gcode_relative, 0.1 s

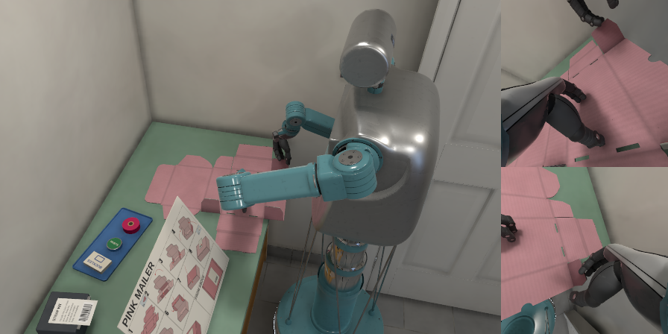R 296 -203 912, -25 27 -93, 64 -68 -37, 41, tips 15 17 124, 22 68 124, 4 77 125. L 399 -29 837, 1 -1 -100, -42 91 -1, 82, tips 15 1 124, 21 -94 125, 4 -98 125. Base. Camera 39 1079 2085, 21 -70 -68, -95 -30 1

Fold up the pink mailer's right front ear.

T1 G91 G1 X-1.9 Y11.2 Z-2.7 A0.0 B0.0 C0.8 S42.5
T1 M100 (index) -0.5 2.9 0.1
T2 G91 G1 X0.0 Y0.0 Z0.0 A0.0 B0.0 C0.0 S79.2
